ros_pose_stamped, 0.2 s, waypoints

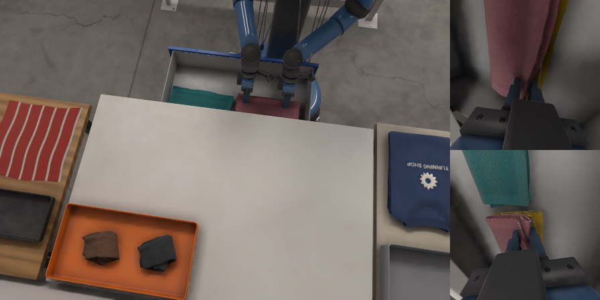R 378 -156 739, 37 0 -93, -93 0 -37, 22. L 379 20 740, 37 6 -93, -93 3 -37, 22. Base. Camera 1055 -135 2039, -31 -6 -95, -14 99 -1
right_pose: {position: {x: 0.3785, y: -0.1557, z: 0.7394}, orientation: {x: -0.693, y: 0.696, z: -0.132, w: 0.133}}
right_gripper: {position: 0.0224}
left_pose: {position: {x: 0.3793, y: 0.0202, z: 0.7397}, orientation: {x: -0.688, y: 0.700, z: -0.109, w: 0.159}}
left_gripper: {position: 0.0219}
base: {forward: 0.0000, left: 0.0000, turn_left: 0.000}

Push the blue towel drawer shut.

right_pose: {position: {x: 0.3704, y: -0.1559, z: 0.7415}, orientation: {x: -0.697, y: 0.699, z: -0.111, w: 0.113}}
left_pose: {position: {x: 0.3717, y: 0.0197, z: 0.7418}, orientation: {x: -0.694, y: 0.701, z: -0.088, w: 0.139}}
base: {forward: 0.0000, left: -0.0001, turn_left: 0.000}
